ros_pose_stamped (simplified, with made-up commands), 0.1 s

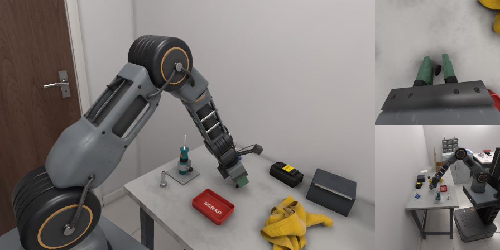R 564 -187 855, 41 -40 -82, -70 -72 0, 22. Base. Camera -60 -319 1317, 79 47 -40, 53 -84 7
pose: {position: {x: 0.5638, y: -0.1865, z: 0.8555}, orientation: {x: 0.885, y: -0.358, z: 0.276, w: 0.112}}
gripper: {position: 0.0222}
base: {forward: 0.0000, left: 0.0000, turn_left: 0.000}

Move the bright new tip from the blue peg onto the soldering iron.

pose: {position: {x: 0.5639, y: -0.1865, z: 0.8557}, orientation: {x: 0.885, y: -0.357, z: 0.277, w: 0.112}}
